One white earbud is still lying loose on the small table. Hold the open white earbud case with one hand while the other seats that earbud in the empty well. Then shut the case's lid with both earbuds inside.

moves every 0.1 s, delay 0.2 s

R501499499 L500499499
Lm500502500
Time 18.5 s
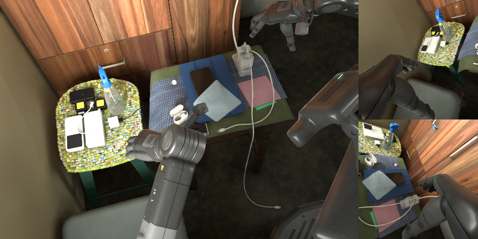C560 R552707428500600500415500552096t515488623i521606624m504606625r487607622l472604602e638700432 L472718348500600500585500448096t515512623i521394624m504394625r487393622l472396602e474694261

Li498500500m500519499r500511501l500502501
Li496500500m500544485r500542494l502524507
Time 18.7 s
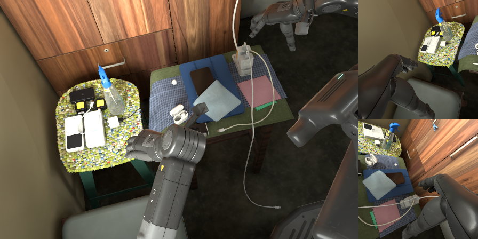C560 R553707428500600499415500552096t515488623i521606624m504606625r487607622l472604602e638700432 L472718348500600500585500448096t515512623i521394624m504395625r488393622l472396602e474694262

Li495500500m501555462r502563467l506554496
Lm502541456r503551448l507561468
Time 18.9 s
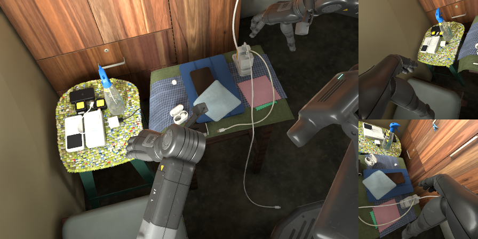C560 R553707428500600499415500552096t515488623i521606624m504606625r487607622l472604602e638700432 L472718348500600500585500448086t515512623i518395624m504428617r487423620l473411608e474694262

Li498500500m502517469r502523457l505538455
Lm501504488l501510466
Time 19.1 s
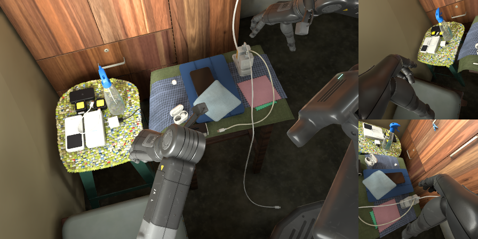C560 R553707428500600499415500552096t515488623i521606624m504606625r487607622l472604602e638700432 L472718348500600500585500448072t515512623i516396624m505455585r490460580l478459586e474694262

Lm500501494l500499484
Lm500500496r500500498
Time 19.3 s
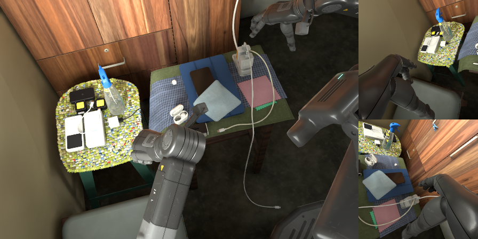C560 R553707428500600500415500552096t515488623i521606624m504606625r487607622l472604602e638700432 L472718348500600500585500448072t515512623i516395624m506456579r490461571l479462566e474694262

Rm500498500 Lr500499496l501500496
Ri498500500m500481499r500489501l500498501 Lr500500498
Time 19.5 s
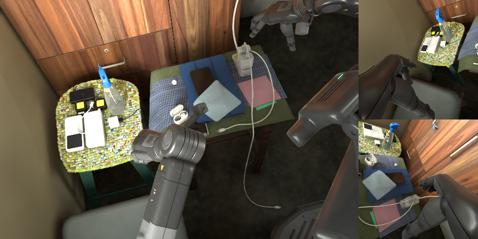C560 R553707428500600500415500552096t515488623i521606624m504606625r487607622l472604602e638700432 L472718348500600500585500448072t515512623i515394624m506457576r490461570l478461561e474694262

Ri496500500m500456485r500458494l502476507 Lm500500499r500500498
Ri495500500m502445462r502437467l506446496 Lr500500499
